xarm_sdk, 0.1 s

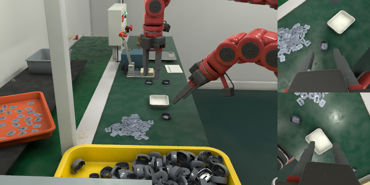R 682 -5 124, 1 -1 -100, 76 -64 2, 40. L 591 120 91, 48 -42 -77, -65 -76 1, 44. Camera 692 941 450, 3 -92 -39, -100 -4 1
right.set_servo_cartesian([682.1, -5.0, 124.5, 179.1, 0.0, 49.9])
right.set_gripper_position(423)
left.set_servo_cartesian([590.7, 120.4, 91.4, 179.4, -39.5, -39.9])
left.set_gripper_position(467)

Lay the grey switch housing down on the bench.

finish()
